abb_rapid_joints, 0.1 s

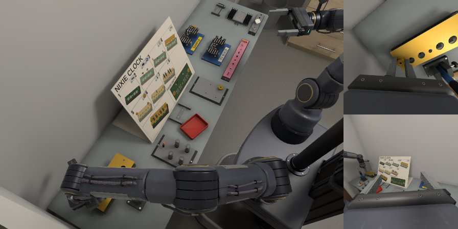R joints 41 -11 -20 125 68 89 52, 326 -314 1110, 76 65 -7, 64 -76 -5, 110. L joints 43 37 10 66 -25 67 -53, 467 559 865, 0 1 -100, -43 -90 0, 22. Torso joints 454. Camera 183 595 1759, 27 -44 -86, -80 -60 5
T_ROB_R: MoveAbsJ [41.1,-11.5,-20.4,125.2,67.8,89.1,51.7], vmax, fine, tool0;
T_ROB_R: g_MoveTo 110.0;
T_ROB_L: MoveAbsJ [42.6,37.4,10.3,65.5,-24.9,67.3,-53.1], vmax, fine, tool0;
T_ROB_L: g_MoveTo 21.8;
Set_torso [453.6];

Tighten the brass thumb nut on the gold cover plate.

T_ROB_L: MoveAbsJ [43.4,37.5,11.4,65.7,-25.6,67.3,-59.4], vmax, fine, tool0;
T_ROB_L: g_MoveTo 0.0;
